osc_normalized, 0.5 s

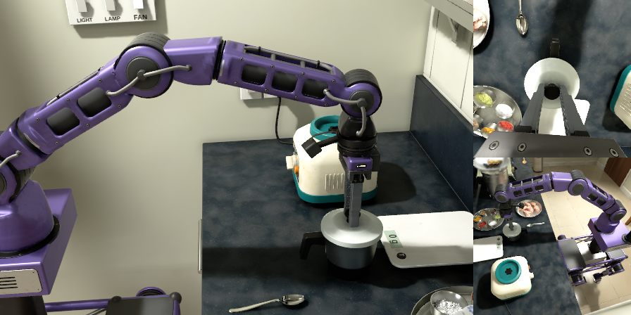R 669 -81 125, 0 0 -100, -1 100 0, 27. Camera 435 -931 727, 3 88 -48, 100 -5 -4

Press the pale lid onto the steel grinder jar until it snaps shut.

[0.001, 0.002, -0.033, 0.000, 0.000, 0.000, 1.00]
